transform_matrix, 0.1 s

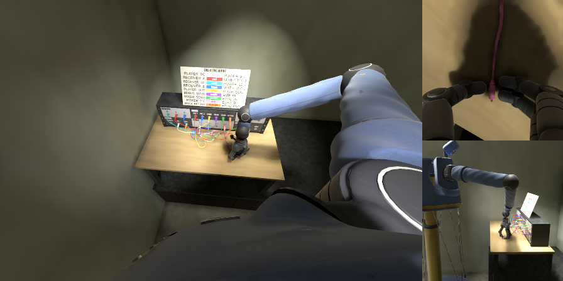R 541 -357 2, -6 -2 -100, 27 -96 0, 21, tips 0 -23 159, 15 21 159, -15 21 160. Head -19 53. Camera 125 -14 854, 57 -20 -80, -32 -95 1
matrix: 0.962 0.267 -0.062 0.541 0.267 -0.964 -0.016 -0.357 -0.064 -0.002 -0.998 0.002; gripper: 0.021; thumb: 0.000 -0.023 0.159; index: 0.015 0.021 0.159; middle: -0.015 0.021 0.160
head: -0.330 0.925

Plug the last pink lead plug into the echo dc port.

matrix: 0.962 0.267 -0.062 0.540 0.267 -0.964 -0.015 -0.357 -0.063 -0.002 -0.998 0.000; thumb: 0.000 -0.022 0.159; index: 0.015 0.022 0.160; middle: -0.015 0.022 0.160
head: -0.328 0.923
